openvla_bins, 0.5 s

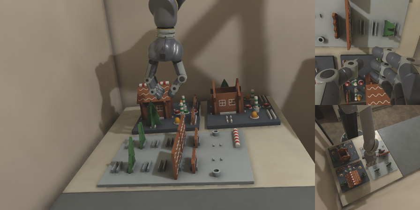R 26 -48 1033, 1 94 33, -99 -5 15, 14, tips 0 -20 176, 30 17 178, 0 17 178, -30 17 178. Base. Camera 446, -13 -94 -30

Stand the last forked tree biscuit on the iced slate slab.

65 175 101 126 129 127 22 128 128 128 128 128 128 128 128 128 128 128 128 128 128 128
